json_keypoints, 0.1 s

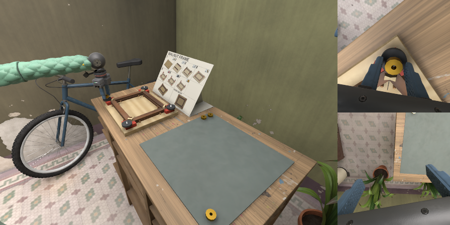R 678 -417 484, 0 0 -100, 0 100 0, 110. L 722 546 76, 0 -1 -100, 90 44 0, 38. Base. Camera 284 -330 519, 64 55 -54, 64 -77 -3
{"right": {"points": [678.1, -417.1, 603.8, 677.8, -482.1, 483.8, 677.9, -352.1, 483.8]}, "left": {"points": [721.6, 546.6, 195.6, 747.7, 558.6, 75.5, 695.3, 533.2, 75.7]}, "base": [0.0, 0.0, 0.000]}

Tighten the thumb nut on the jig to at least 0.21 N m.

{"right": {"points": [677.7, -416.8, 603.2, 677.4, -481.8, 483.2, 677.4, -351.8, 483.2]}, "left": {"points": [722.0, 546.0, 194.8, 730.1, 551.3, 74.7, 713.8, 539.3, 74.8]}}
